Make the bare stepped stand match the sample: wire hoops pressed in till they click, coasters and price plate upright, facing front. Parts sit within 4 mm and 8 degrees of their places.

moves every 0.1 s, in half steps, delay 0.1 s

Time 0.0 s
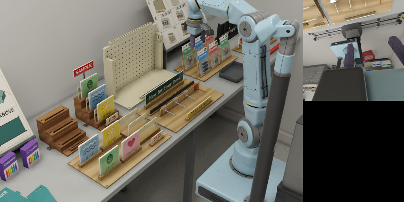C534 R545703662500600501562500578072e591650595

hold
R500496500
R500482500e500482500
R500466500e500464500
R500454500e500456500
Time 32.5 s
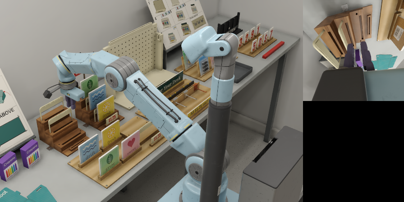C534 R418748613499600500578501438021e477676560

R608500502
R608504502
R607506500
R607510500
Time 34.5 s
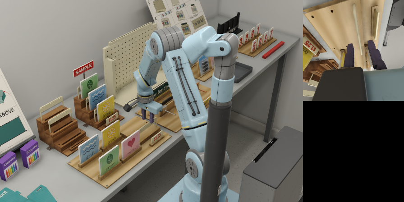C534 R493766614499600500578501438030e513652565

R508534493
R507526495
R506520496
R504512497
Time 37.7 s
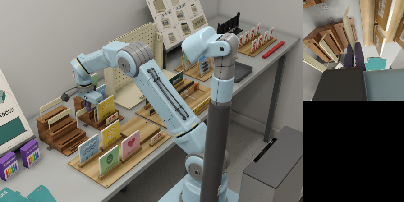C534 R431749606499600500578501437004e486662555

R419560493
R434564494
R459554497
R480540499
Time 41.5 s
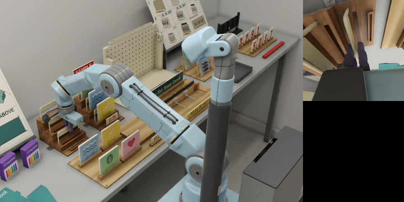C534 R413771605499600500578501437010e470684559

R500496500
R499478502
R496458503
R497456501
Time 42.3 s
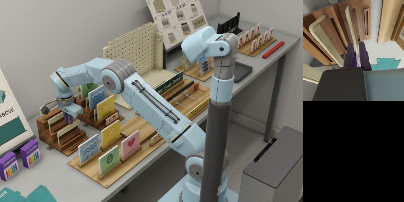C534 R414761603499600500578500437012e473677556

R563468435
R569474429
R571480424
R570486425
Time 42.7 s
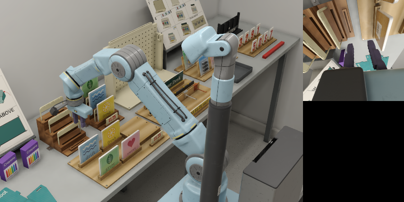C534 R425754592499600500578501437030e482660547

R570490425
R570496425
R570504425
R565512432
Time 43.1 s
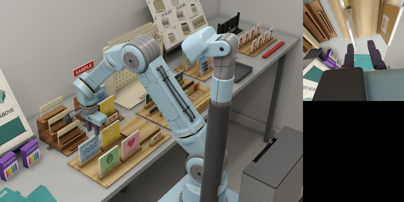C534 R441751576499600500578501437030e493647537

R559520440
R540524460
R522524478
R507516490
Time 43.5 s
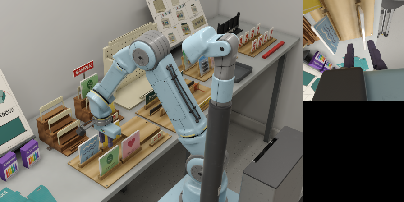C534 R454754562499600500578501437030e498642531

hold
R500500500
hold
hold
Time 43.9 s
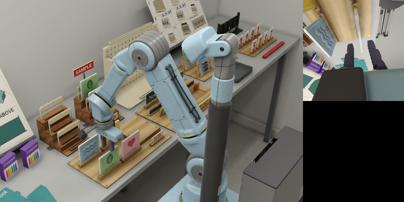C534 R456757560499600500578501437030e498642531

R500502500
R504510497e500502509
R508522493
R508526493
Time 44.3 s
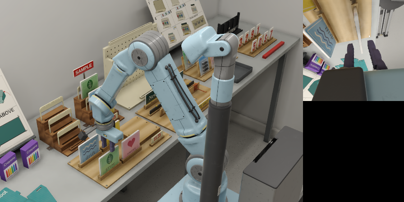C534 R457759560499600500578500437030e498642532

R506524492
R505520494
R507518495
hold
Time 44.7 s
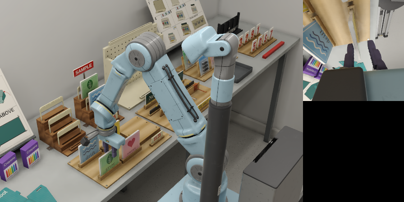C534 R458764558499600500578500437030e495644533

hold
R500500500
R500500500500500500470
hold
hold
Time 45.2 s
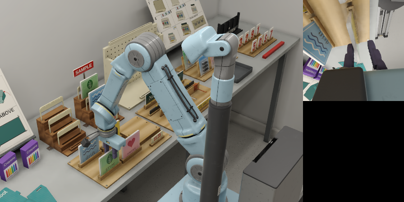C534 R459765558499600500578500437029e495644534

hold
hold
hold
hold
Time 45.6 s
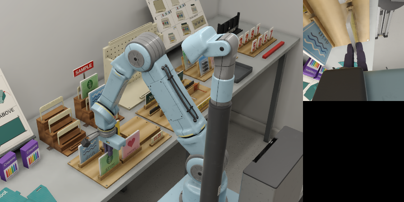C534 R459765558499600500578500437007e495644534

hold
hold
hold
R500482500
R499462502
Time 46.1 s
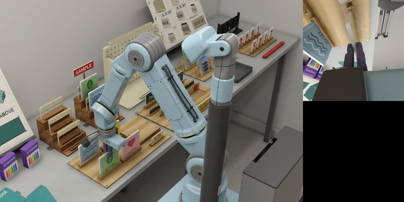C534 R459764558499600500578500437006e495644534

R496448503
R489444508502500501500
R475430523501500503500
R462420537503500504500
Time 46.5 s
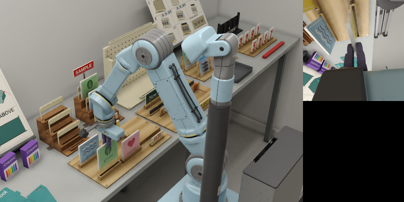C534 R457753559499600500578501437006e501640530

R450420551503500504500
R440428557503500504500
R436440566503500504500
R430446570503500504500
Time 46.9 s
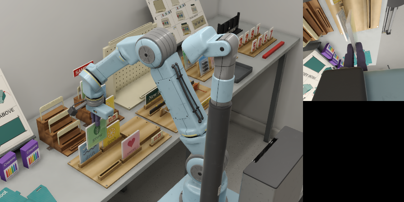C534 R445736571496600502578504437006e503639530

R430454570503500504500
R425460575503500504500
R424468576504500504500
R422476577
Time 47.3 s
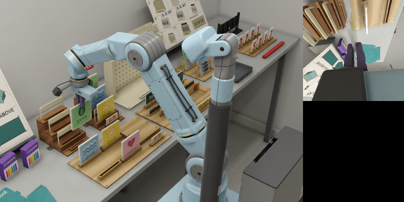C534 R430726586494600504578507437006e495646537

R426486573503500504500
R426494573503500504500
R434502566504500504500
R440510557
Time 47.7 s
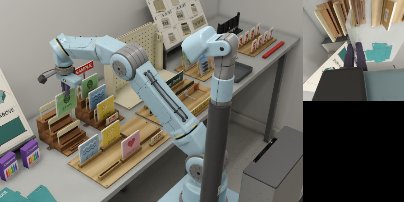C534 R413723602492600505577509437006e482660547

R448516550503500504500
R455530545503500504500
R462542537
R466546532501500503500
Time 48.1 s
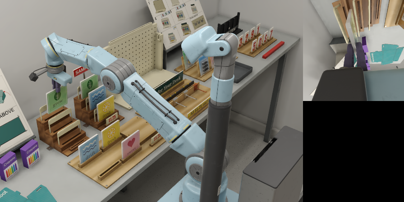C534 R403728612491599507577512437006e472679557

R477544524501500503500
R489536513
R496518503
hold
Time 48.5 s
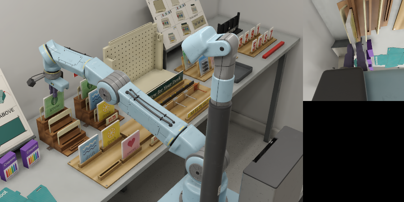C534 R399737616489599507577513437006e468694562

hold
hold
hold
hold
R501500498
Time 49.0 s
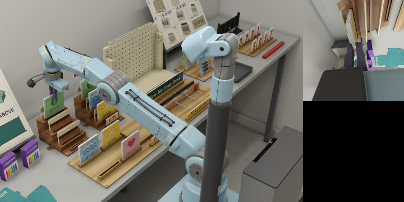C534 R399737616489599507577513437006e468694563

R498504499
R498508499
R500510500
R500508500
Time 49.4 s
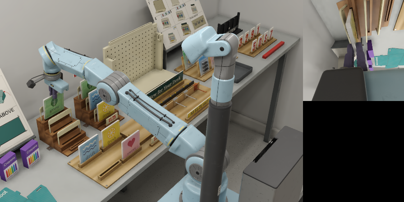C534 R398738616489599507577513437006e468694562

R500508500501500498500
R496508503
R493504505501500503500
R491502509504500506500
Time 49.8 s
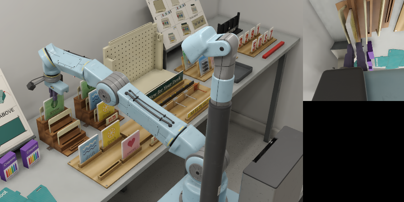C534 R398740616490599508577512438006e467696563

R488500510505500507500
R485502513507500508500
R485504513507500508500
R488506510
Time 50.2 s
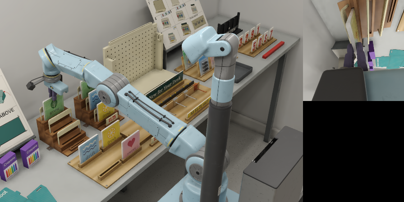C534 R397741617488599508577514438007e467697563

R492508507
R495508506
R495504506
hold
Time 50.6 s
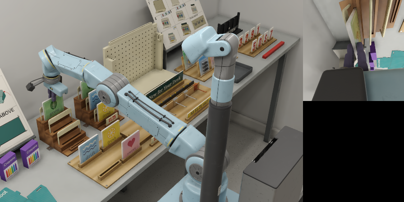C534 R396742618487599510577516438008e467696563

hold
R499500502500500500500
hold
hold
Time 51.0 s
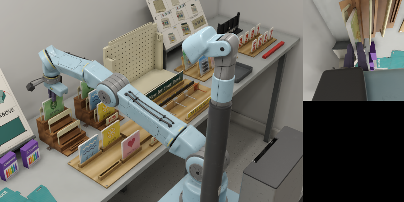C534 R397742618487599509577516438007e467697563

hold
R500500500500500500500
hold
hold
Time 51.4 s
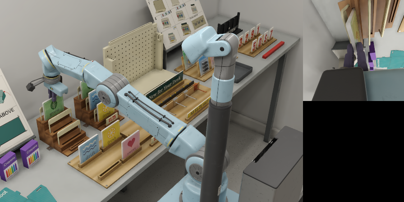C534 R397742617488599508577514438007e467697563

hold
R496500504501500503510
R496500504501500503505
hold
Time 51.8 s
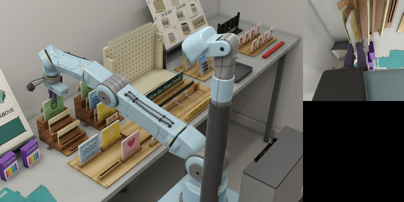C534 R397742617488599508577514438010e467697563

R496486503506500505500
R493470505507500508500
R501462498503500504500
R512468490499500497500
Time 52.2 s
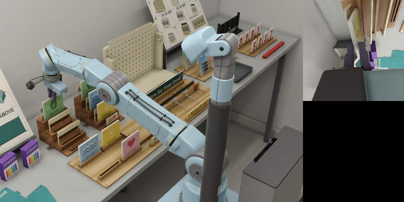C534 R396739618485598511576519438012e468694562

R522476478497500496500
R530490466497500496500
R534500463496500496500
R534502463496500496518
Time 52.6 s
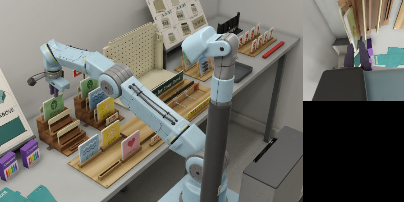C534 R400734614487599510577516438012e471682558

R543508454496500496500
R553516442496500494500
R560524434495500493500
R564534429495500493500
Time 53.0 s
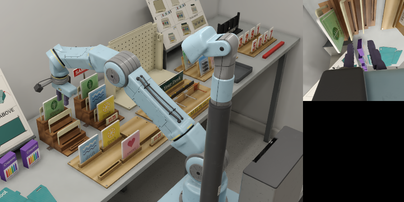C534 R408736605490599507577513438030e477667551

R567540428495500493500
R567544428493500492500
R562550433493500492500
R555554438495500493500
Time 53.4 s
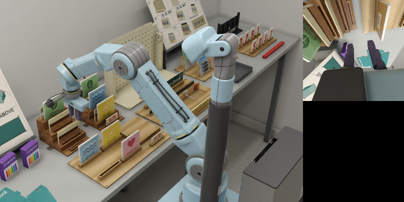C534 R422743590494600504578507437030e484656543

R545552451496500494500
R529544468
R513528487
R504514496498500499500
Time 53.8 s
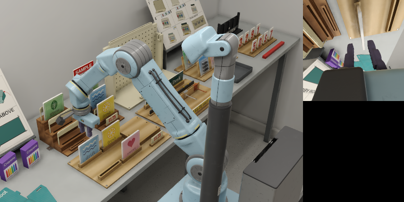C534 R434756578499600501578501437030e485653539

hold
hold
hold
R504512496
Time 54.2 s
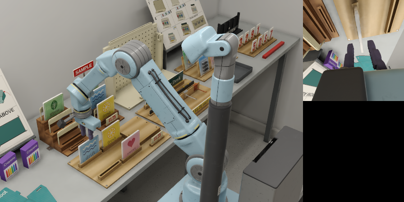C534 R434757577499600500578501437030e485654540

R508524493
R508532493
R507530495
R507526495
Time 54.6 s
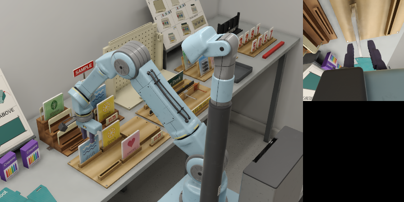C534 R435761576499600500578500437030e484655540

R507518495
R504510497
hold
R500500500
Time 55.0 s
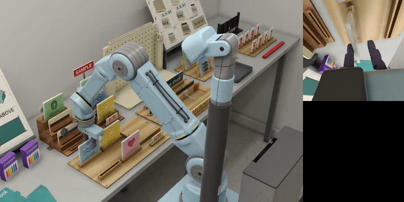C534 R437766575499600500578500437030e482656541

R500500500500500500470
R500500500
hold
hold
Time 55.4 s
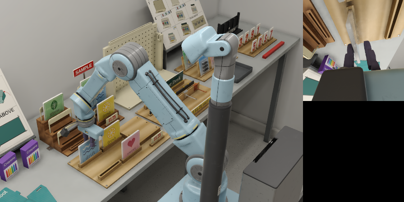C534 R437766575499600500578500437016e482656541

hold
hold
hold
hold
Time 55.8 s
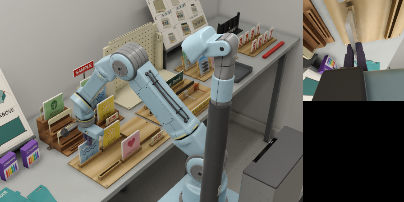C534 R437766575499600500578500437006e482656541

R500482500
R500464500e520482496
R498452504
R493448510
